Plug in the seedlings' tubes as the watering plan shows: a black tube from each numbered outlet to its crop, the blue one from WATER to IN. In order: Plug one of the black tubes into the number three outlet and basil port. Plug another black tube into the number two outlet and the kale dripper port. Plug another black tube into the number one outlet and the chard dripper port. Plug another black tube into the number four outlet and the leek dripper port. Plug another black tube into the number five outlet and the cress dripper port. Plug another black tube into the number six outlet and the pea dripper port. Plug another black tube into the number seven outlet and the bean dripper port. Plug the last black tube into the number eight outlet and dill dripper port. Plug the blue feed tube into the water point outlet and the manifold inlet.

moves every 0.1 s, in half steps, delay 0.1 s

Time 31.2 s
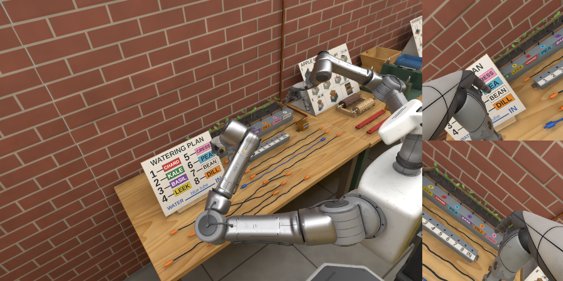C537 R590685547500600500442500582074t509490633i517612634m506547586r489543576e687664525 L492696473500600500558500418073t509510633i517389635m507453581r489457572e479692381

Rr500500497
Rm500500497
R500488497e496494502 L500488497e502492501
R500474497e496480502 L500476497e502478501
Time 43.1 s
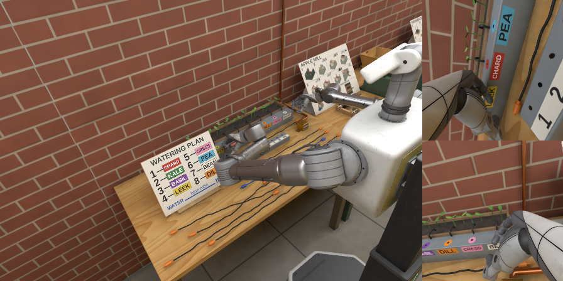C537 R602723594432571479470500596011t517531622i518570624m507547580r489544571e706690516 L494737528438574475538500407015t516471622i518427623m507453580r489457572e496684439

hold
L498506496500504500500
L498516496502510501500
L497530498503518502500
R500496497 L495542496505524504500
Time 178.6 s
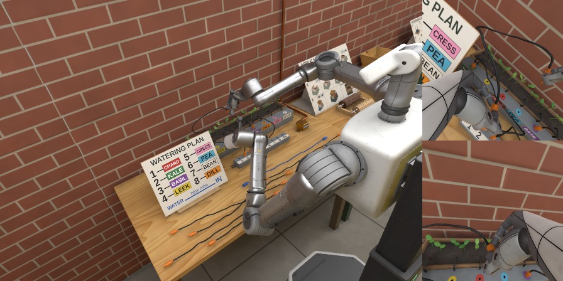C537 R504692554460591495483498599002t518538622i520563624m507548568r489547560e618633535 L511711523543550575588459477001t518462622i520438623m507452567r489453560e520724405

R501580498499500504500t501510496 L503562500498496506500e520514483
R503574500498500509500t501511496i502490495 L504556498497496508500e518512489
R503566500497500510500t501511496 L504546501496496512500e515508494
R502560497496500515500t501513495i502488494 L506542502494498515500
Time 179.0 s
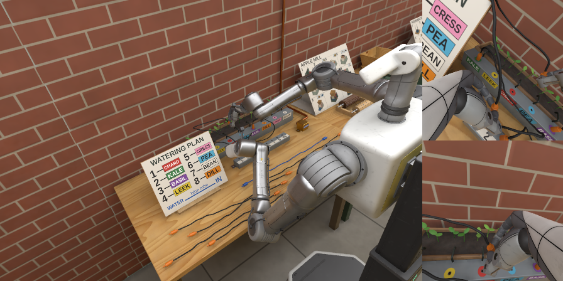C537 R503709555457590494483499599002t518538622i519563624m507548568r489547560e617645534 L511725523539553575590462480002t518462622i520438623m507452567r489453560e524728401

R502552497494500518500t501511496i502490495 L503534502494498518500
R501544498493500522500t501513495i502488494e520562497 L503526502494498521500
R500534500494502525500t501515494i503486493e525556496 L503520502494498521500
R500526500492502527500t501518492i503484491 L505514504493498520500
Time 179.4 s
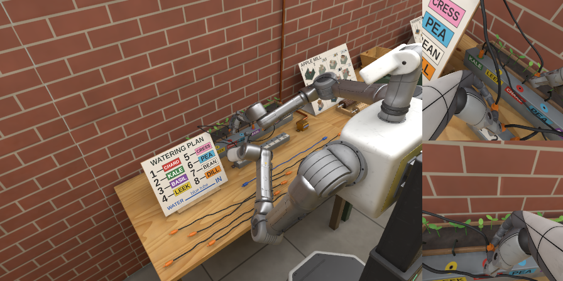C537 R503722554445583490483501599001t518538622i519563623m507548568r489547560e622660534 L511734524529562573595475483002t518462622i520438623m507452567r489453560e527729400

R501518498491500526500t502520492i504482490 L503508502493500520500
R501512498492500524500t502522490i504480488 L503506502494500518500
R501508498494500521500t502522490 L502504501495500516500
R500506497495500516500t502523490i504479488 L504502501495500514500
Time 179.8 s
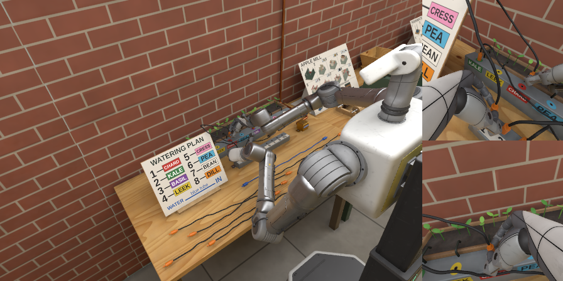C537 R502725554433573486483504599001t518538622i519563623m507548568r489547560e627669533 L511736525521568570598486484002t518462622i520438623m507452567r489453560e527729402

R500504497495500514500t502522490 L503502500497500510500
R501504498497500510500t502519492i503481490 L503502500498500506500
Rt501514494i501486493m500501499r500500499
Rt501510496i502490496
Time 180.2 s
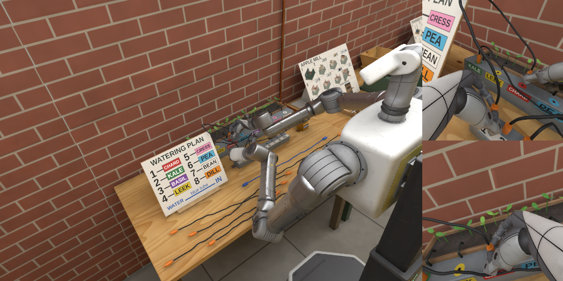C537 R501727554426565484483505598001t518538622i519563624m507548568r489547560e630676531 L511737525515572568599493485002t518462622i520438623m507452567r489453560e527729403

Rt501510496
Rt501510496
Rt500510496r500500501
Rt500510496
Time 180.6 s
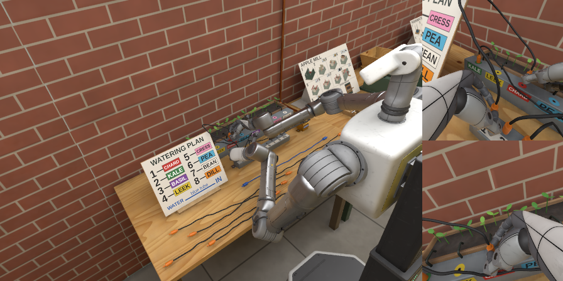C537 R501727554426565484483505598002t518538622i519563624m507549567r489547559e630676531 L511737525516572568599493485002t518462622i520438623m507452567r489453560e527729403

Rt500510496i501490495
R500496497t500510496m500499501 L500498497
R498496496t501511496
Rt501511496
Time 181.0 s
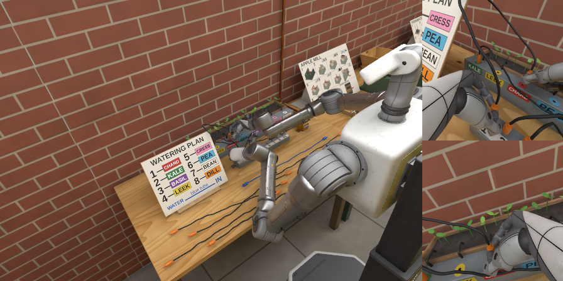C537 R501726554426565484483505598002t518538622i519563624m507548568r489547560e630676531 L511737525516572568599493485002t518462622i520438623m507452567r489453560e527729403

Rt501511496
Rt501511496
Rt501511496 L501498498500500503500
R503500500500498500500t501511496 L501500498
R503502500503496500500t501511496 L501504498498502503500
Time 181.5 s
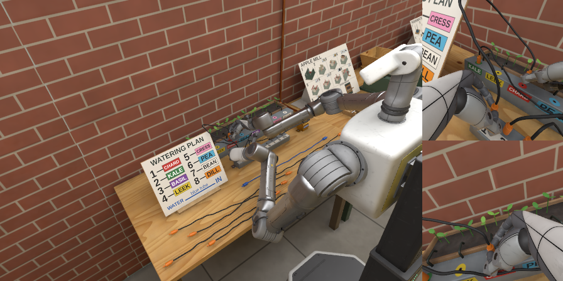C537 R501726554426565484483505598002t518538622i519563624m507548568r489547560e629676531 L511737525515572568599494485002t518462622i520438623m507452567r489453560e527729403

R501504498504496498500t501511496 L501506498496502505500
R501506498504498498500t500511496 L500506500496502505500e488494503
R501508498503498500500t500511496 L500508500
R501508498503498500500t500511496 L501508498499502502500t505478489i503519489
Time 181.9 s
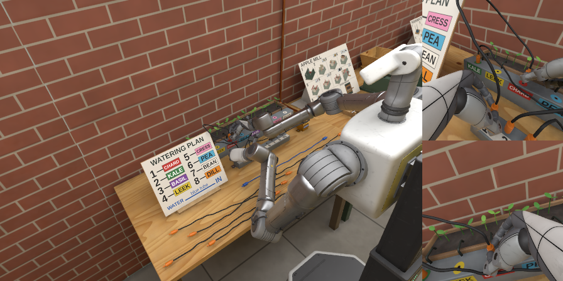C537 R501728554427566483480503598002t518538622i519563624m507548568r489547560e629677531 L511739525514574566599497483002t518462622i520438623m507452567r489453560e526728403

R501506498t500511496 L502506497
R501506498t500511496 L500506497
R501506498t500511496 L501504498
Rt500511496 L501502498
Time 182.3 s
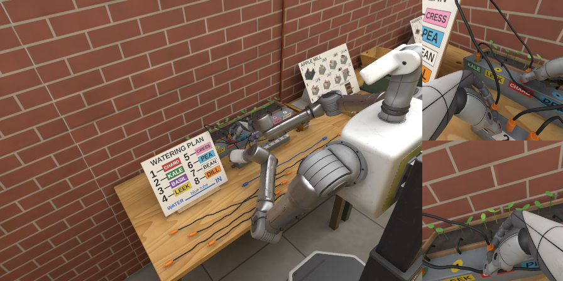C537 R501730554427566483480502598002t518538622i519563624m507548568r489547560e629678530 L511741525514574566598497483001t518462622i520438623m507452567r489453560e526728402

Rt500511496
Rt500511496 L500502500t501483493i503517490
Rt500511496 Lt501485495
R503500500t500513495i502488494 Lt499506504i499496504m499501513r500504511
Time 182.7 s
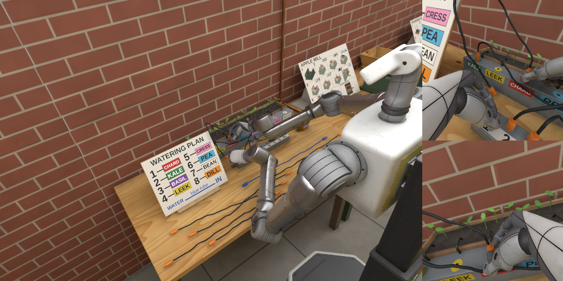C537 R501730554427566483480502598002t518538622i519563624m507548568r489547560e629678530 L511741525514574566598497483000t519455619i520445620m507452567r489453560e526728402

Rt501515494i503486493 Lt499502503i499499503
Rt501516493i503485492 Lt500500502i500501502
Rt501518493i503483491 Lt500497501
Rt501520492i503481490 Lt500496499i501504498
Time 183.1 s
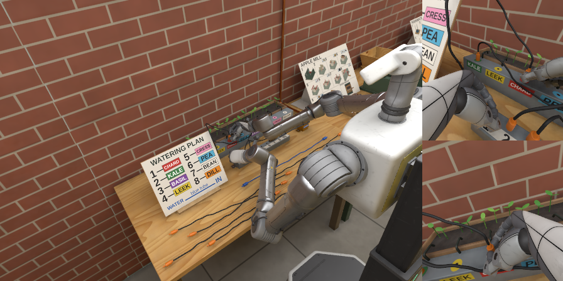C537 R501730554427566483480502598001t518538622i521562624m507548568r489547560e629678530 L511741525514574566598497483000t518457622i520443624m506453580r489457571e526728402

R500500500t502523490i502479488 Lt501494498i501506497m500500496r500500497
R499502502t502523490 L501502498t500497498i500504498
R500504500t502523490 L500504500t500497499r500500497
Rt502524490 Lm500500497r500499497
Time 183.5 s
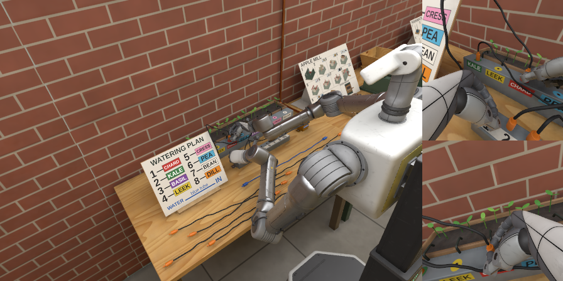C537 R501731554427566483480502598001t517537622i520562624m507548568r489547560e629679530 L511742525514574566598497483000t519456622i520444624m506453576r489457568e526728402

Rt502524490 Li501503499
R501498498t502524490 Lt501497499
Rt502524489 Li501502499r500499499
Rt502524489 Lt500498499
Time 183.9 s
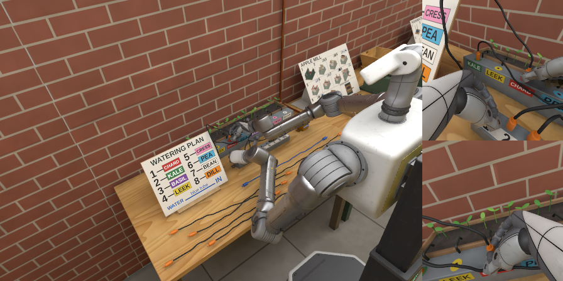C537 R501731554427566483480502598001t518538622i520562624m507548568r489547560e629679530 L511742525514574566598497483000t519456622i520444624m507453574r489456566e526728402

Rt503524489
Rt503524489
Rt502521490i503482489m500501499
Rt502516494i502487493m500501498r500500498 Lt500501499i500498499m500500501r500501501
Rt501511496i501491496 Lt499509500i499490500m500500502r500501504
Rt501511496r500500499 Lt498515500i498484500m500499504r500501505
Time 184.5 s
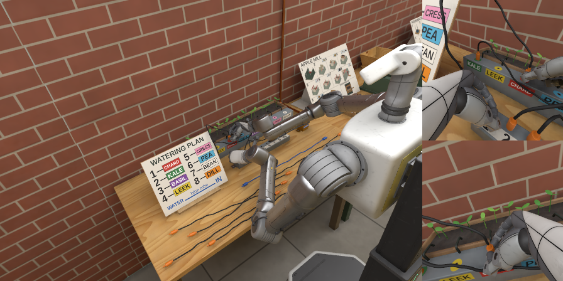C537 R501731554427566483480502598002t517537622i519562624m507549566r489547559e629679530 L511742525514574566598497483000t518459622i520441623m507453575r489456567e526728402

Rt501514494i501489494m500500501r500500501 Li498486501m500500502r500501505
Rt501516494i502486493 Li498492500m500500502
Rt502518492i503484491 Lm500501503
Rt502516494i503487493
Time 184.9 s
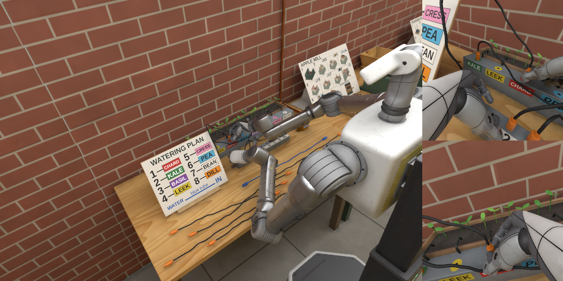C537 R501731554427566483480502598002t518538622i519562624m507549567r489547560e629679530 L511742525514574566598497483016t516471622i518427624m507453578r489457572e526728402

Rt501515494 Li500501500
R501504498t501512495i502490495 Li500501500
R501508498t501515494i501488494
R503512500t502517493i502486492
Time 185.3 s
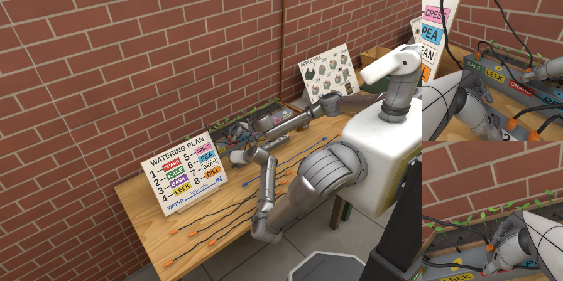C537 R501731554427566483480502598002t518538622i520562623m507549567r489547560e629679530 L511742525514574566598497483015t516472622i518427624m507453580r489457572e526728402

R500516500t502519492i503483491
R500518500t502521491i504481490
R500520500t503523490i502480488
R500522500t503523491i501480489
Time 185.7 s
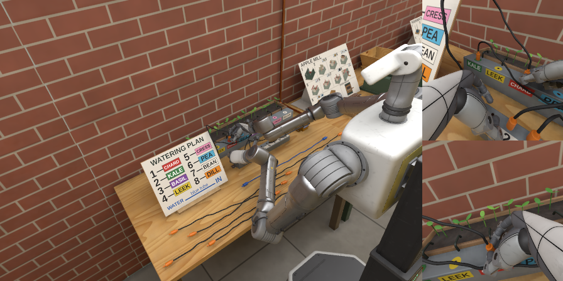C537 R501733554427566483480502598002t518537622i519562623m507549567r489547560e629681528 L511742524514574566598497483015t516472622i518427624m507453580r489457572e526728402

R501524498t502523490
Rt502523490i504480488
Rt502523490
Rt502523490
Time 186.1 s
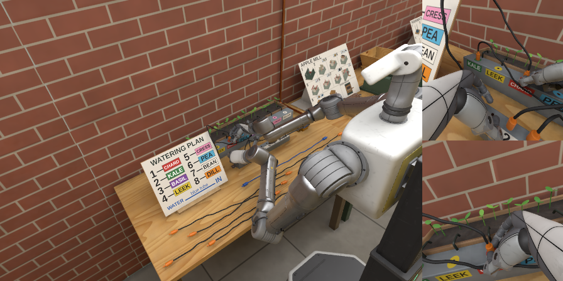C537 R501734554427567484479501598002t518538622i520562623m507549567r489547560e628681528 L511742524514574566598497483015t516472622i518427624m507453580r489457572e526728402

Rt503523490
Rt502523490
Rt502523490
Rt502523490
Rt502523490
Rt502523490
Rt502523490 L499500502
Rt502523490
Rt502523490
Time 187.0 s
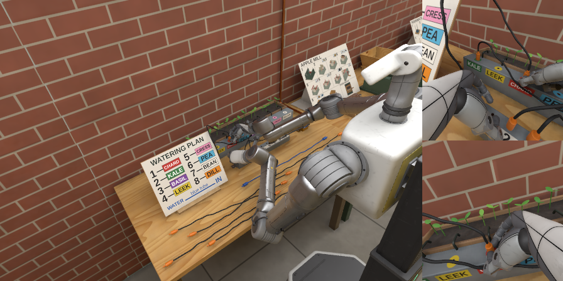C537 R501734554427567484479501598002t518538622i520562623m507549567r489547559e628681528 L511742525514574566598497483015t516472622i518427624m507453580r489457572e526728402

Rt502523490 L500500500
Rt502523490
R498512499t502523490
R501502498t502523490
R500498497t501513495i501488494
Rt500501500i500499500
R500498497t500499500i500501500
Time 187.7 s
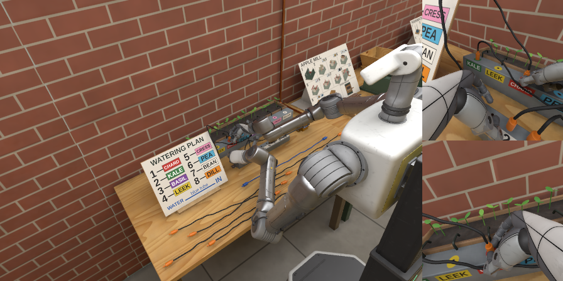C537 R501734554427567483480502598002t518537622i519562623m507549567r489547560e629681528 L510742525514574566598497483015t516472622i518427624m507453580r489457572e526728402

hold
Rt500499500i501501500
Rt500499500i500501500
Rt499495500i500504500
Rt499494500i499507500m500499505r500497504
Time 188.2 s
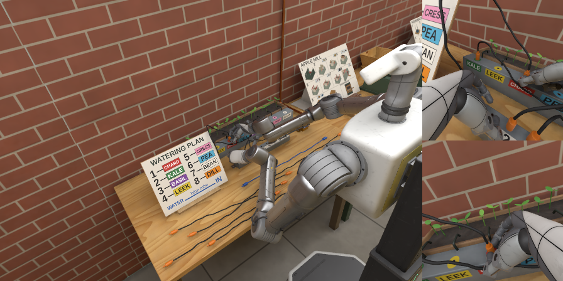C537 R501734554427566483480502598005t517536622i520564623m507549567r489547560e629681528 L510742525514574566598497483015t516472622i518427624m507453580r489457572e526728402

Rt499496500m500499506r500497509
Rt500499500i499503500m500497509r500498507
R503498500m499499508r500499506 L501498496t500502500i500498500
R506498502r500499507 L500496493
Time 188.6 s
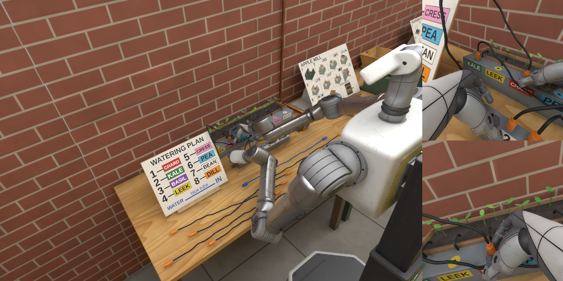C537 R501733554427566484480502598012t516531622i519571623m507547575r489544567e629681528 L510742525514574566598497483015t516472622i518427624m507453580r489457572e526728402

R510496503m500501503r500500508 L497492488
R513492502r500501508 L496486479
R519488502m500500501e513490510 L496480472
R523482502r501500500e519484514 L494474465
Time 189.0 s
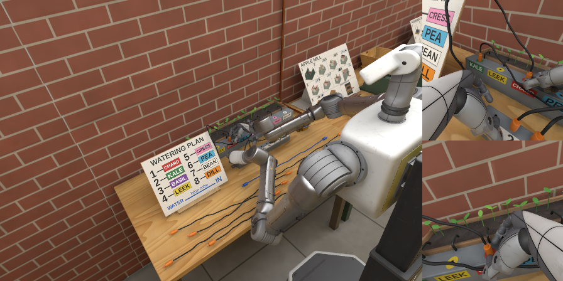C537 R503733554427566484480502598012t516531622i518571623m507547580r489544576e632680530 L510740521514574566598497483018t516473622i518425624m507453580r489457572e525729398

R529478504r500500495e525484516 L489464464497500500500
R534474505e530482517 L482454471493498502500
R534468511e531476518 L476444489488496506500
R533460512r500500499e530470520 L474436508482496507500
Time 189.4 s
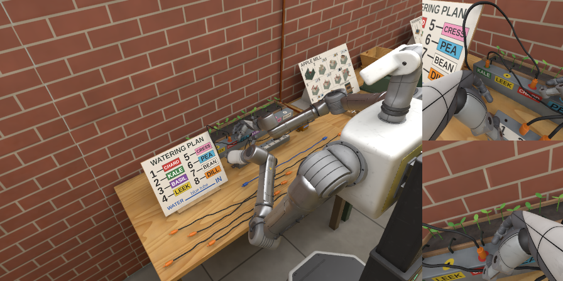C537 R508729555427566484480502598012t516531622i518571623m507547580r489544573e637677533 L507733515513575565599497483018t516473622i518425624m507453580r489457572e522728396

R532452514e527466520 L472430527476494509500
R529444514e529454522 L472430544470492510500
R531438516 L479438552467492510500
R531434516 L486454549466492512500
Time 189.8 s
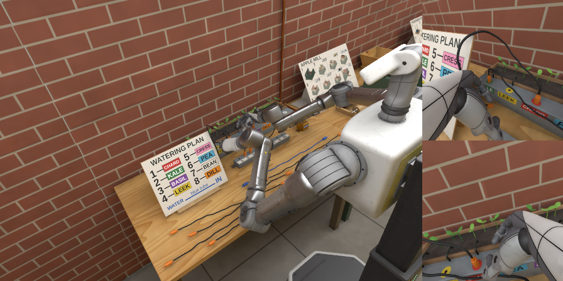C537 R516717559427566484480502598012t516531622i518571623m507547580r489544572e646667539 L500719521504587549599501489018t516473622i518425624m507453580r489457572e515716419

R535434514 L488474539468492513500
R537434510e535446516 L487494528468490513500
R547444508e542450514 L485512516466490512500
R555454506e550460510 L481528508466492512500
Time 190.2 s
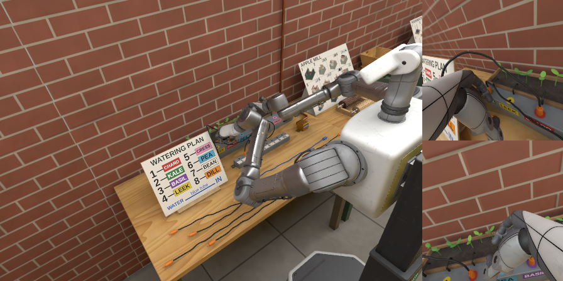C537 R523704563427566484480502598012t516531622i518571623m507547580r489544572e655656542 L496716528494596526599508494018t516473622i518425624m507453580r489457572e514706435

R564470505e558468506 L480536503468492513500
R568480506 L480538500468492513500
R574490505 L479536502468492513500
R576500505 L479538502469490512500
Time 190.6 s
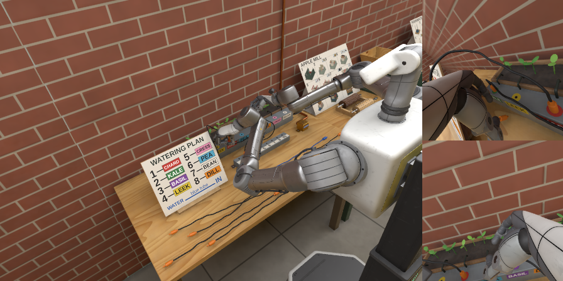C537 R535698564427566484480502598012t516531622i518571623m507547580r489544572e665651543 L492723528485599504599515497018t516473622i518425624m507453580r489457572e515702441

R575508506 L480538500470492510500
R568508506e558498489 L481540496473494510500
R559506502e550492490 L482538494478494509500
R549506502 L483534492485496506500
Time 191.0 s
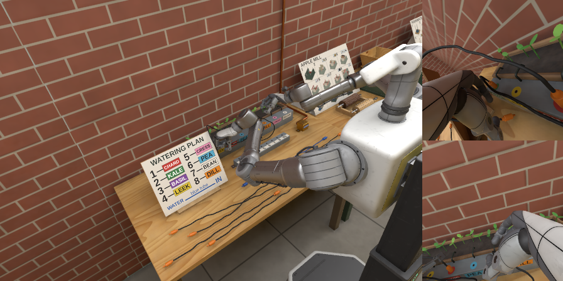C537 R551699566427566484480502598012t516531622i518571623m507547580r489544572e680651541 L487731528478595479597523499018t516473622i518425624m507453580r489457572e520697449

R537506500 L488526493492498504500
R524502501 L492518494496500502500
R514500498 L496512495
L499504494500500500500
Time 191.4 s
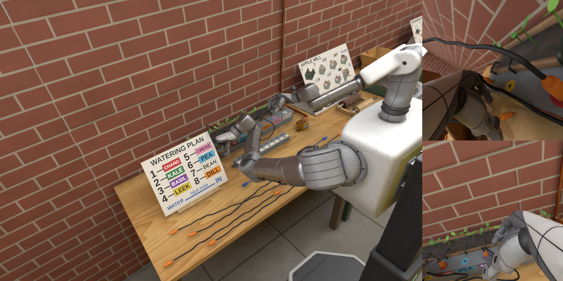C537 R560701567427566484480502598012t516531622i518571623m507547580r489544572e689650539 L484738527475592471597526498018t516473622i518425624m507453580r489457572e523696452

hold
hold
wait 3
R498498496 L499498494
hold
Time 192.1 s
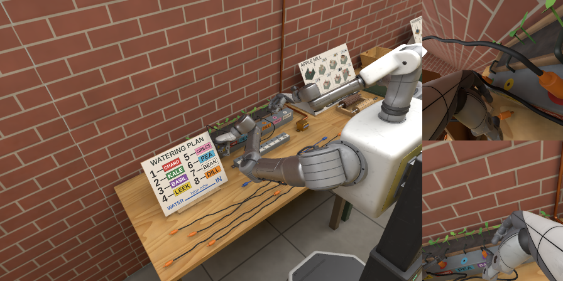C537 R561701567427566483480502598012t516531622i518571623m507547580r489544572e689650539 L484738527475592471597526499018t516473622i518425624m507453580r489457572e522696452

L499498494
hold
hold
L496504495
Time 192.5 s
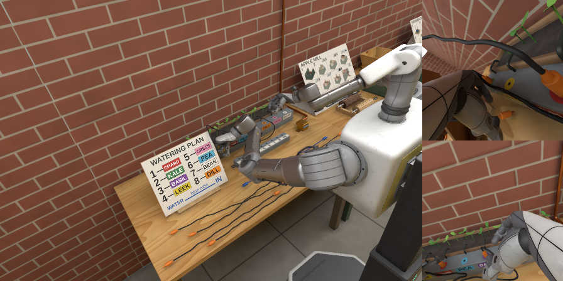C537 R561701567427566483480502598012t516531622i518571623m507547580r489544572e689650539 L484738526475592471597526499018t516473622i518425624m507453580r489457572e522696451

L495514494501498498500
L491524488e500498500
L491532486501498498500
L490532487
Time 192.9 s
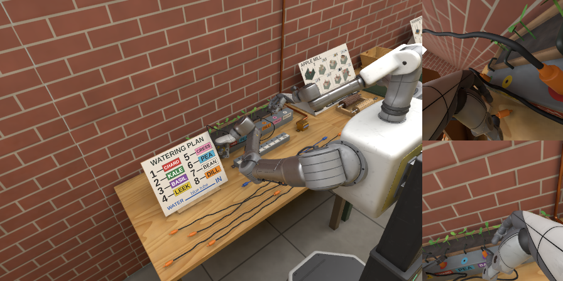C537 R561701567427566483480502598012t516531622i518571623m507547580r489544572e689650539 L483742525476592471597525500018t516473622i518425624m507453580r489457572e522697450

L491528488501498498500
L493522490
L497518490
L496512492
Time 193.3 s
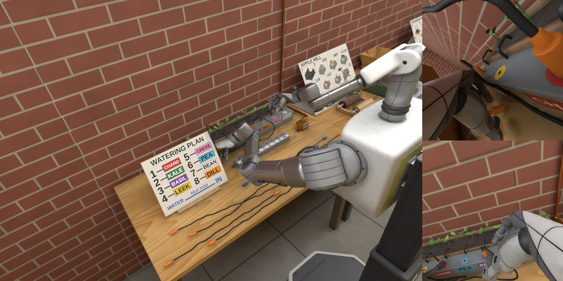C537 R561701567427566483480502598012t516531622i518571623m507547580r489544572e689650539 L482748523476593471597525501018t516473622i517425624m507453580r489457572e523699449

L496508495
L498502496
hold
Lt500499500i500502500
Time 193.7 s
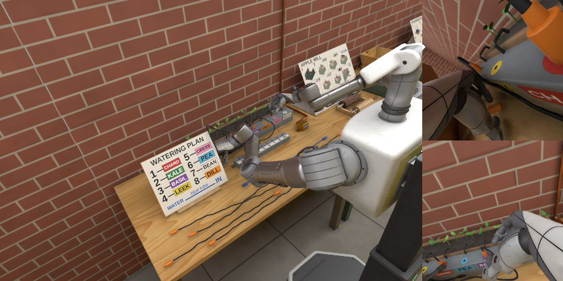C537 R561701567427566483480502598012t516531622i518571623m507547580r489544572e689650539 L481750523477593471597525501018t516473622i518425624m507453580r489457572e523699449

Lt501495500i501505500
hold
Lt501496500i501505500
Lt501496500i500505500
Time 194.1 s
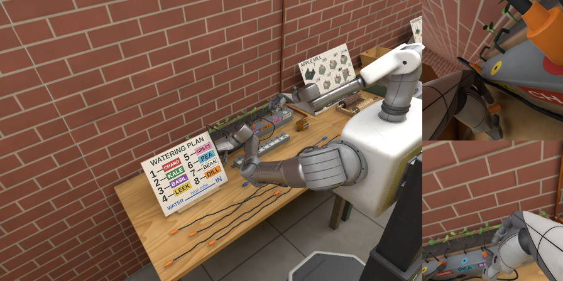C537 R561701567427566483480502598012t516531622i518571623m507547580r489544572e689650539 L481750523477593471597525501011t517469622i518430624m507453580r489457572e523699449

Lt501496500i500505500
Lt501496500i500505500
Lt501496501i501505500
Lt501496501i501506500
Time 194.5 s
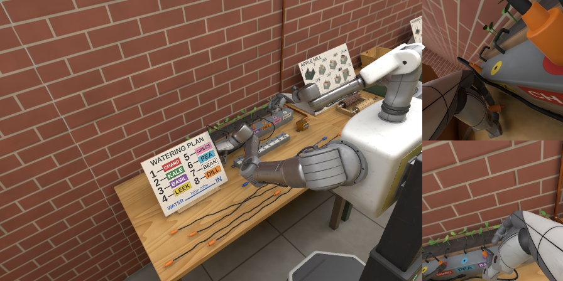C537 R561701567427566483480502598012t516531622i518571623m507547580r489544572e689650539 L481750523477593471597525501005t517465622i519435624m507453580r489457572e523699449

Lt500499500i500502499
Lt501492497i501509495m500500498r500499498
Lt502483493i503517490m500500496r500500497
Lt502478490i504521487r500500497
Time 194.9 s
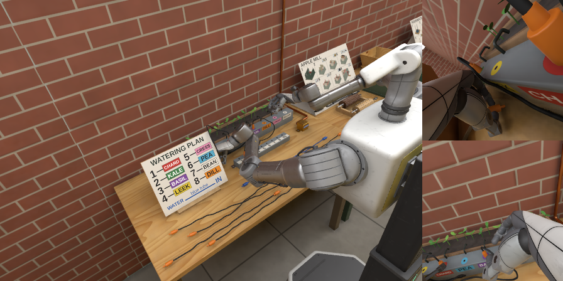C537 R561701567427566483480502598012t516531622i518571623m507547580r489544572e689650539 L481750523477593471597525501001t517463622i519438623m507453578r489456570e523699449

Lt502479491m500500497r500500497
Lt502478491i504521488m500500497r500500497
Lt502478491m500500497r500500497
Lt502478491m500500497r500499497
